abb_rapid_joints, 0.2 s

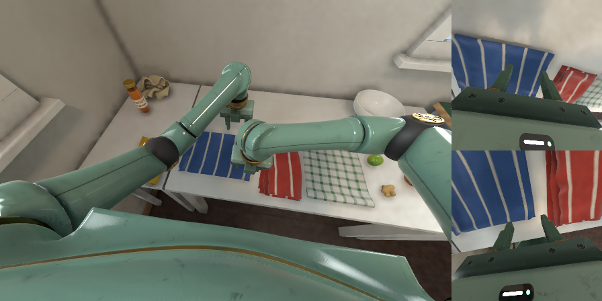R joints 80 20 -97 118 94 -107 136, 363 -36 96, 14 0 -99, -3 -100 0, 56. L joints 53 -4 -37 75 84 -143 96, 522 18 106, -1 -7 -100, -4 -100 7, 56. Torso joints 309. Base. Head 8 60. Camera 144 9 572, 50 7 -87, 14 -99 0
T_ROB_R: MoveAbsJ [79.5,20.1,-97.5,118.2,94.0,-106.7,135.9], vmax, fine, tool0;
T_ROB_R: g_MoveTo 56.4;
T_ROB_L: MoveAbsJ [52.7,-4.1,-37.0,75.0,84.2,-143.2,95.6], vmax, fine, tool0;
T_ROB_L: g_MoveTo 56.2;
Set_torso [308.5];
Set_base [0.0,0.0,0.0];
Set_head [8.0,59.9];

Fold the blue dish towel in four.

T_ROB_R: MoveAbsJ [83.0,19.8,-99.2,119.9,94.9,-105.7,137.8], vmax, fine, tool0;
T_ROB_L: MoveAbsJ [54.7,-1.9,-40.2,78.0,89.3,-144.3,100.1], vmax, fine, tool0;
Set_torso [284.2];
